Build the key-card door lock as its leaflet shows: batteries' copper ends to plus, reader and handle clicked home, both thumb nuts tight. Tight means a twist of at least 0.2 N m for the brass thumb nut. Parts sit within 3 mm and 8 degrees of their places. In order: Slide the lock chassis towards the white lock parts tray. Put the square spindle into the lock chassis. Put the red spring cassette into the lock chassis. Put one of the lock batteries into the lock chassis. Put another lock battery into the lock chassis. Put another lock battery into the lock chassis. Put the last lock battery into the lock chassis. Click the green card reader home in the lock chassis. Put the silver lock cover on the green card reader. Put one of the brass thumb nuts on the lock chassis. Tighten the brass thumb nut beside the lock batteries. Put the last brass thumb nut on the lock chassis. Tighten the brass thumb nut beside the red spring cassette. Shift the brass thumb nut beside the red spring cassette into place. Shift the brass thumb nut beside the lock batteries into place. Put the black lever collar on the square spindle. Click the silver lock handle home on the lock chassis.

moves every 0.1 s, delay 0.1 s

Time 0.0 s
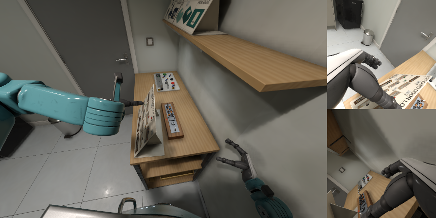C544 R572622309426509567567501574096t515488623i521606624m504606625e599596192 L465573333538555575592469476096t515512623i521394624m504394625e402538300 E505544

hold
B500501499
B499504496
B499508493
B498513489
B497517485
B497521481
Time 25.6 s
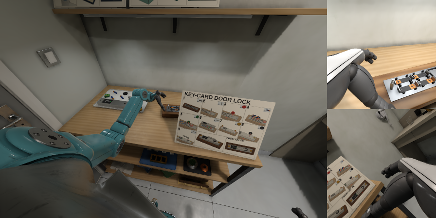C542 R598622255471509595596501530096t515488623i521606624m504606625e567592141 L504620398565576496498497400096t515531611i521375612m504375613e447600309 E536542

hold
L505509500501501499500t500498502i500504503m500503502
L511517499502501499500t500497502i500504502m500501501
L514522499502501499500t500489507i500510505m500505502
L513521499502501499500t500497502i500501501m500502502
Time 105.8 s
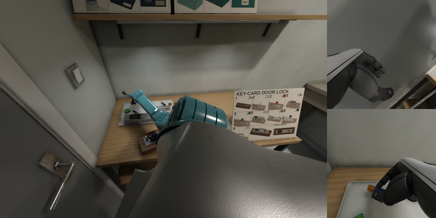C540 R440628423445582516528500596002t516534624i516559626m506544568e510598336 L472650167489518598599500511038t515480624i521426625m504426625e538595155 E424540

R533476461500487500500t501508498i501492498m500500497
R537484456500486500500t501509497i501491497
R538491454499486500500t501510497i501490497m500501498
R538496453499486500500t501511496i501489496m500501498
R539498453499486500500t502512496
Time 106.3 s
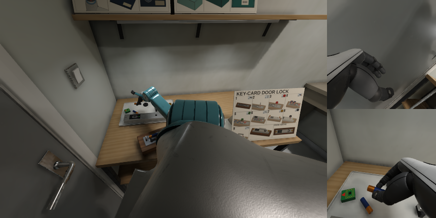C540 R460618399443582502503500600002t516534624i516558626m506544564e537603325 L472650167489518598599500511038t515480624i521426625m504426625e538595155 E424540

R539499454500486500500
R539500454500486500500e551489465
R539501453499487500500
R540502453499487500500
R539503453499487500500
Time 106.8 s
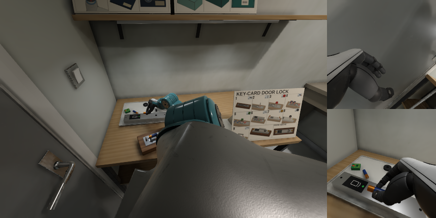C540 R478618377444582490482500598002t516534624i516558625m506545563e562598306 L472651167489518598599500511038t515480624i521426625m504426625e538595155 E424540

R538504454499486500500
R538506455499486500500
R534509461500488501500
R526511470500491501500
R517509482500494500500
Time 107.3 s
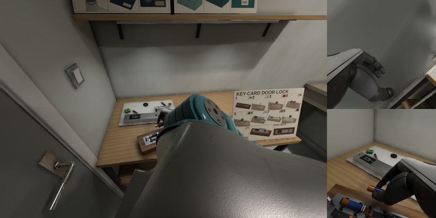C540 R497622354448582478460500592002t516534624i516558625m506545563e578584285 L472651167489517598599501511038t515480624i521426625m504426625e538595155 E424540

R508505492t502510497i502491497m500500499
Rt501506498i501495498
R500500500499500500500t501505499i501496499m500500501
Rm500500502
hold
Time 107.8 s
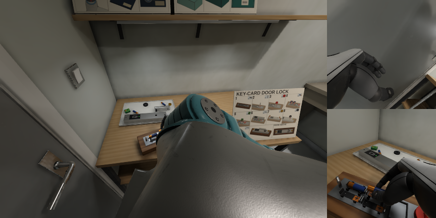C540 R500623351449582475457500590003t516534624i516559626m507545563e580582284 L472651167489517598599500511038t515480624i521426625m504426625e538595155 E424540

R500502501499501502500m500500502
R500504501
R500505500499501502500
R500505500
R500505500
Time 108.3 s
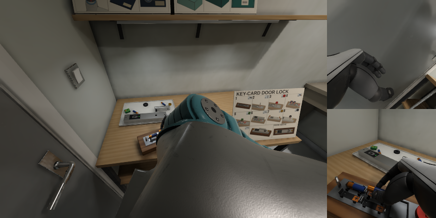C540 R500625351446580475458500591003t516534624i516559626m507545566e579583283 L472651167489517598599500511038t515480624i521426625m504426625e538595155 E424540

R500505500
R500505500
R500505500
R500505500
R500505500
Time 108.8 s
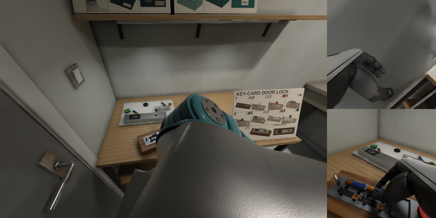C540 R500627351446580475458500591003t516534624i516559626m507545566e578584283 L472651167489518598599500511038t515480624i521426625m504426625e538595155 E424540

hold
R500502500
hold
hold
Rt501504499i500496499
R500501500t500501500i500499500
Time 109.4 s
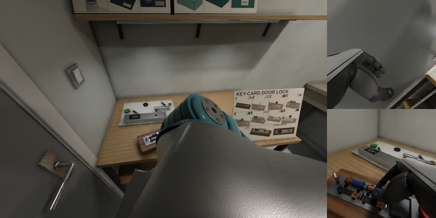C540 R500629351446580475458500591003t517534625i516559626m507545566e578584283 L472651167489517598599500511038t515480624i521426625m504426625e538595155 E424540

Rt500499500i500501500
R500499500t500498500i500501500
R501491500t500498500i500502500
R503483503501501499500t500497500i500503500
R503481516502507497500t500496500i500505500m500500502
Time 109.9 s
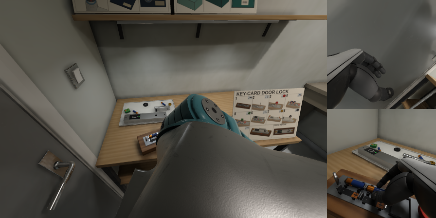C540 R501625351446581475458500591006t517532625i516561626m507545566e579583283 L472651167489517598599500511038t515480624i521426625m504426625e538595155 E424540

R502484531502514494500t499497500i499504500m500501503
R500490546502521491500m500499506
R499495556502526489500
R498497561502529488500
R498497562501529487500m500500502
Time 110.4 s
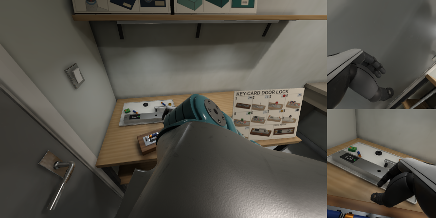C540 R501621372453588494489501599011t516529625i515565626m507544571e571592298 L472651167489517598599500511038t515480624i521426625m504426625e538595155 E424540

R498498563500529487500m500500502
R498499563498530487500
R498500563497530487500m500500502
R497501562496529487500
R497504561495528488500
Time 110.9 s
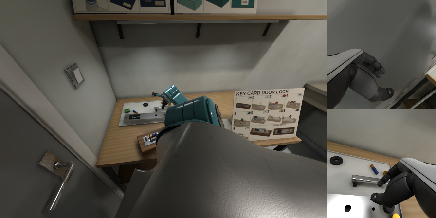C540 R501621406475596510541501591011t516529625i515565626m507544574e548595329 L472651167489517598599500511038t515480624i521426625m504426625e538595155 E424540

R498506557494527489500
R499508547494523491500
R500510535495517494500
R501508520498510496500
hold
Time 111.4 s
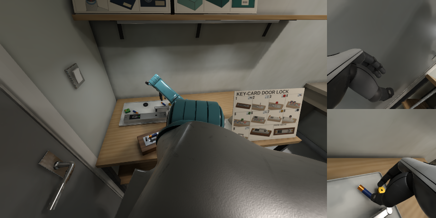C540 R500624430493600506573501568011t516529625i515565626m507544574e525583349 L472651167489517598599500511038t515480624i521426625m504426625e538595155 E424540

hold
hold
hold
hold
R499511501499499501500
